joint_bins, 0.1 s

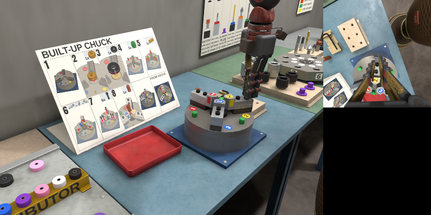R joints -19 -2 38 111 0 33 -61, 427 140 151, 0 0 -100, -99 15 0, 11. Torso joints 205. Camera -93 780 507, 75 -47 -47, -53 -85 1

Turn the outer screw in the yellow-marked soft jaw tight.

129 128 128 128 131 128 163 33 128
